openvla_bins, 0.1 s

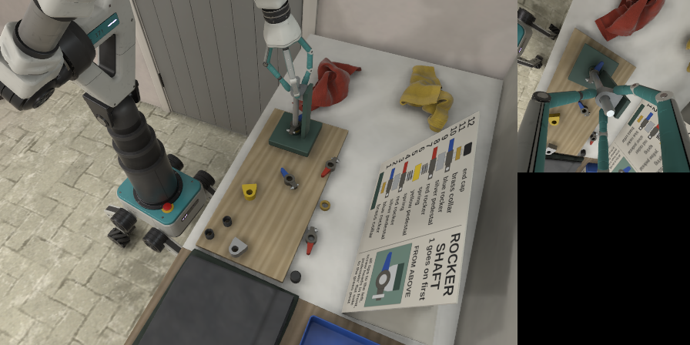R 95 -214 1022, 26 62 74, 87 18 -46, 34, tips 0 -20 198, 23 12 199, -21 11 199. Camera 937, -5 -56 -83

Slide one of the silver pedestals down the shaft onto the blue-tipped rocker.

129 135 140 126 132 126 28 128 128 128 128 128 128 128 128 128
